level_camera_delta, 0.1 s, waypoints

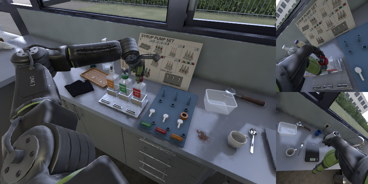R 491 205 209, 0 100 0, 74 0 67, 96, tips 15 -12 123, 21 106 124, 4 106 125, -13 107 122, -28 104 102. L 6 400 566, -1 100 0, -26 0 -97, 28, tips 15 -26 124, 24 -69 125, 5 -68 125, -10 -40 58, -21 -39 53. Base. Head 48 41. Camera 577, 0 66 76, 100 0 0

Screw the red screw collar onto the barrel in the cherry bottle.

R500500500500500500500 L499502501500545500486t503470489i498517495m500515495r500500500l500500499 B500500499 E496501
